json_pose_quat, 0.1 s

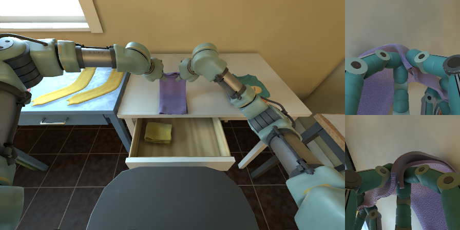R 680 -46 923, 70 23 -68, -66 -16 -73, 5, tips 0 -14 146, 7 5 143, -6 6 144. L 681 57 925, 69 -25 -68, 66 -17 73, 3, tips 0 13 145, 6 -5 143, -5 -5 142. Base. Head 0 49. Camera 105 0 1296, 66 0 -75, 0 -100 0
{"right": {"position": [0.680, -0.046, 0.923], "rotation": [0.332, -0.729, 0.555, -0.224], "gripper": 0.005, "thumb": [0.000, -0.014, 0.146], "index": [0.007, 0.005, 0.143], "middle": [-0.006, 0.006, 0.144]}, "left": {"position": [0.681, 0.057, 0.925], "rotation": [0.335, 0.732, 0.550, 0.222], "gripper": 0.003, "thumb": [0.000, 0.013, 0.145], "index": [0.006, -0.005, 0.143], "middle": [-0.005, -0.005, 0.142]}, "base": [0.000, 0.000, 0.000], "head": [0.001, 0.850]}

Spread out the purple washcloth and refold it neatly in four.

{"right": {"position": [0.678, -0.045, 0.918], "rotation": [0.336, -0.728, 0.552, -0.230], "gripper": 0.000, "thumb": [0.000, -0.002, 0.140], "index": [-0.002, -0.001, 0.138], "middle": [0.003, -0.001, 0.138]}, "left": {"position": [0.678, 0.057, 0.920], "rotation": [0.337, 0.732, 0.548, 0.225], "gripper": 0.000, "thumb": [0.000, 0.004, 0.140], "index": [-0.003, 0.001, 0.137], "middle": [0.002, 0.001, 0.137]}, "head": [-0.001, 0.850]}
